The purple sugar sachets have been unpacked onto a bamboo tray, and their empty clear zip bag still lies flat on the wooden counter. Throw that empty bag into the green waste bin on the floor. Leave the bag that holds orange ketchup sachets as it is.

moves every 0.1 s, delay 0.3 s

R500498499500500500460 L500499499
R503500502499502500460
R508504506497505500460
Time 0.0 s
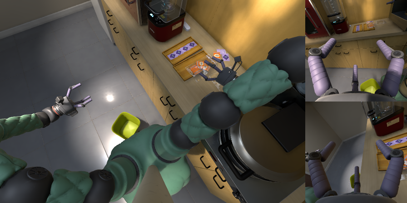C567 R567645361429507570569495572102e579562299 L411668329577507563562472427102e382588250

R515509512494509500500
R522513517491512500460
R528517521489515500500
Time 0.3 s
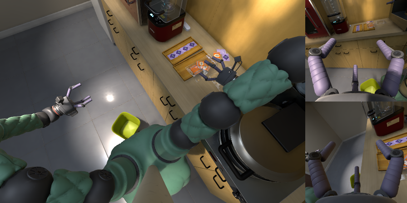C567 R567645362429507570570495571102e579562299 L411668329577507563562472427102e382588250

R533520523487518500500 L500498498
R536523522486520501500
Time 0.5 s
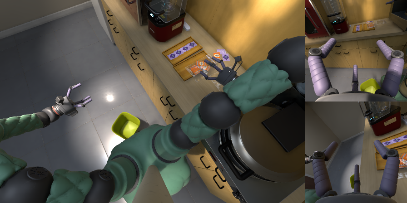C567 R569646363432509572572497569087e579562299 L411668329577507563562472427102e382588250

R538524521486521502500
R538525519486522503500
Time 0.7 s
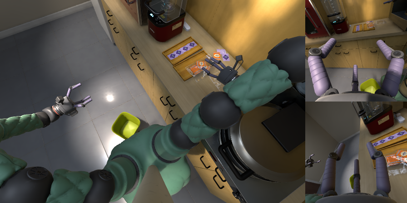C567 R574650368439515578579502561060e579563300 L411668329577507563562472427102e382588250

R539525518486522503500
R538526515486522504500
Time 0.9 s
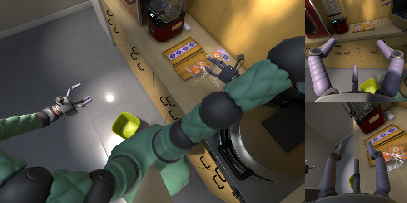C567 R580654372448521583585507552060e580563300 L411668329577507563562472427102e382588250

R538526513487522504500
R538527512487522505500
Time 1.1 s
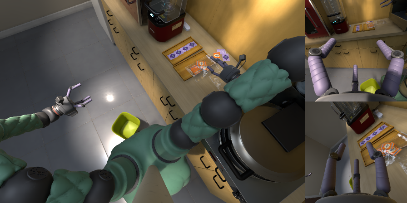C567 R585657374455525586589511544060e580563301 L411668329577507563562472427102e382588250

R538527510488522505500
R537528509488522506500
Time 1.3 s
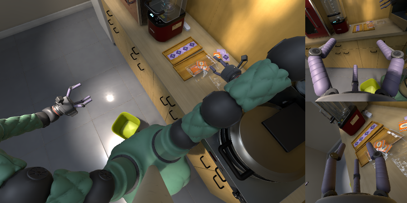C567 R591661377465531588594515532060e581564302 L411668329577507563562472427102e382588250

R536528507488523506500
R535529506488523507500
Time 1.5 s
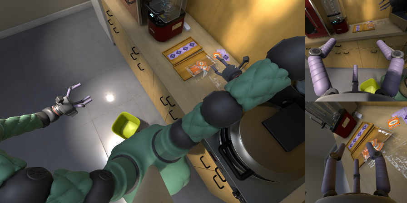C567 R599667380477538590597521516060e582566303 L411668329577507563562472427102e382588250

R535529505489523507500
R534531504490522507500
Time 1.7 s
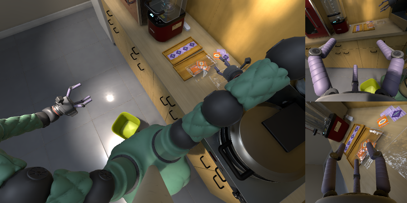C567 R603671382484542589597524506060e583567304 L411668329577507563562472427102e382588250

R532532504490522508500
R530533503491522508500
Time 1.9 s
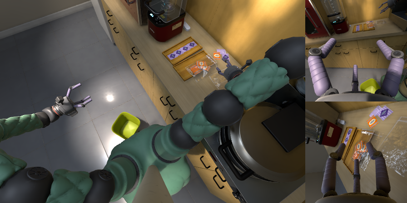C567 R609676383494547588596527492060e583568305 L411668329577507563562472427102e382588250

R528534503491523508500
R525533502492522508500
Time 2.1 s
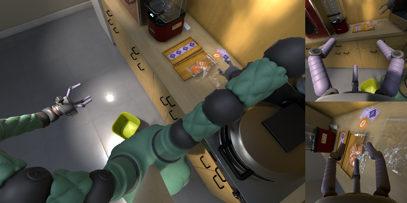C567 R616682384504554584592531475060e585571308 L411668329577507563562472427102e382588250

R521531502493520507500
R516528501494516506500
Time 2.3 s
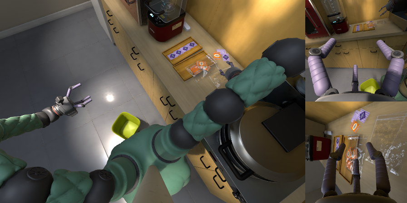C567 R620686385510557581588533466060e586573309 L411668329577507563562472427102e382588250

R511525501496512505500
R508521502497508503500
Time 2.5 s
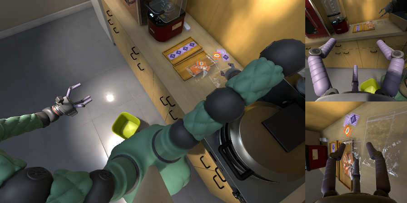C567 R625694386519563576579536451060e588577313 L411668329577507563562472427102e382588250

R505518501
R502512501
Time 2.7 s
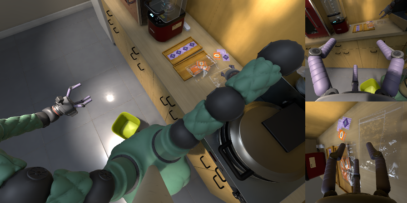C567 R628699386523566572573537443060e589580315 L411668329577507563562472427102e382588250

hold
hold
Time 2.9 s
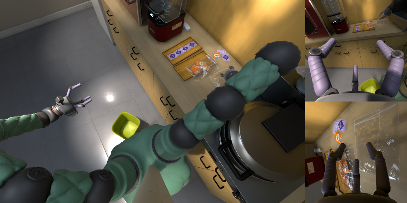C567 R629702386524567570571537440060e589581316 L411668329577507563562472427102e382588250

hold
hold
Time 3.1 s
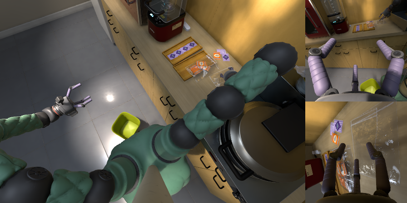C567 R629705387525568569569537438060e590584317 L411668329577507563562472427102e382588250

hold
hold
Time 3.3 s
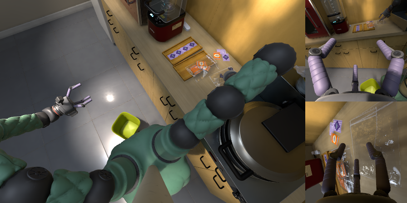C567 R629705387525568569569537438060e590584317 L411668329577507563562472427102e382588250

R500496498
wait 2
R500497498
hold
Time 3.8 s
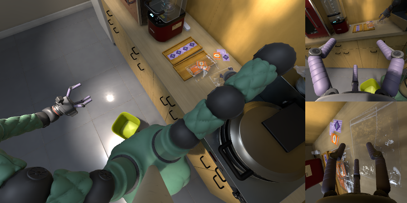C567 R629705387525568569569537438060e590584317 L411668329577507563562472427102e382588250

hold
R500499499
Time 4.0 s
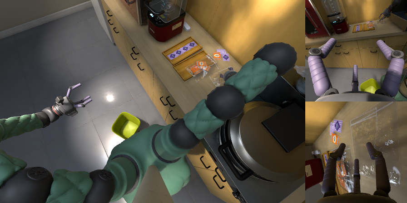C567 R630705387525568569569537438060e590584317 L411668329577507563562472427102e382588250

R502501499
R503503500
R504504500
R504504500
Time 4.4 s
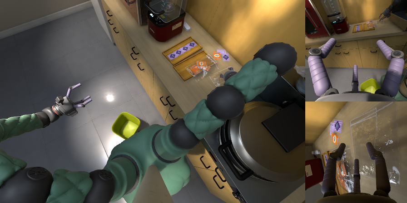C567 R630705387525568569569537438060e590584317 L411668329577507563562472427102e382588250

R504504499
R502504499
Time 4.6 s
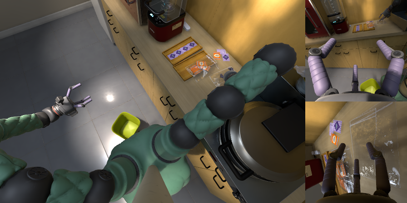C567 R630706387525568569570537438060e591585318 L411668329577507563562472427102e382588250

R501504499
R500505499
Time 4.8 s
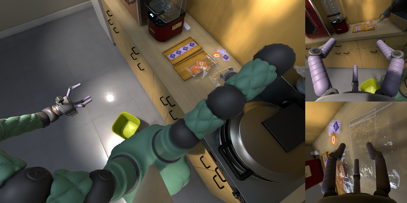C567 R631707387525568569570537438060e591585318 L411668329577507563562472427102e382588250

R500505499
R500505498
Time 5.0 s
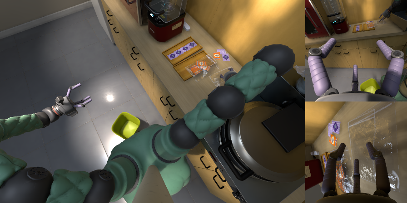C567 R631708387525568569570537438060e592587318 L411668329577507563562472427102e382588250

R500505498
R500505499
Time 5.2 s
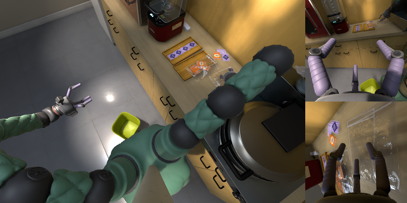C567 R631709387525568569570537438060e592587318 L411668329577507563562472427102e382588250

R500505499
R500505499
